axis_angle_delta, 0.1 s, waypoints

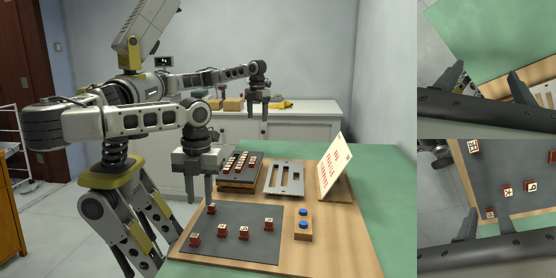R 345 -364 106, 0 0 -100, 100 -8 0, 32. L 455 323 153, 0 0 -100, 70 -71 0, 80. Base. Camera 505 -1027 448, -19 94 -28, 98 18 -5

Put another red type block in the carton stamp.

right position: -0.5 -4.8 -3.3; rotation: -0.31 0.44 -0.85 0.7
left position: 0.0 0.0 -0.1; rotation: -0.92 0.34 0.20 0.8
base: 0.0 0.0 0.0
